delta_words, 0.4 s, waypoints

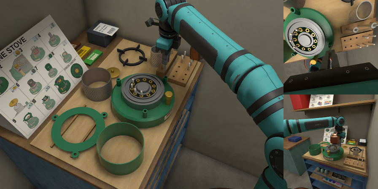R 94 635 728, 0 100 0, 45 0 90, 6. Camera 827, 0 75 66, 100 0 0

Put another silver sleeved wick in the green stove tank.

R left 65 down 2 near 106 tipaway 0 close 6
